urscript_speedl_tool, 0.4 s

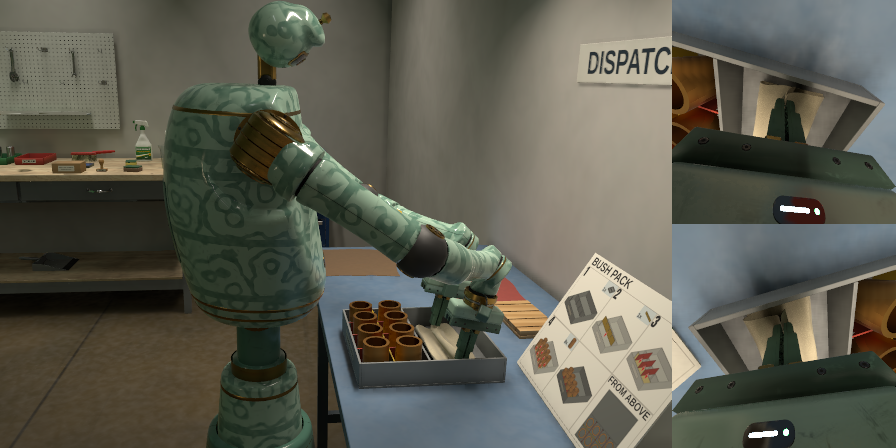R 282 592 1192, -22 98 -2, -97 -22 -10, 2. L 257 593 1390, -22 97 -3, 97 23 10, 2. Base. Camera 634, 0 24 97, 100 -1 0

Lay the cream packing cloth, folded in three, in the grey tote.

speedl(in_tool([0.000, -0.005, -0.005, -0.39, 0.00, 0.00]), a=5) # right
rq_move(255) # right
speedl(in_tool([0.000, 0.006, -0.008, 0.37, 0.01, -0.01]), a=5) # left
rq_move(255) # left
set_base([0.000, 0.000, 0.000])
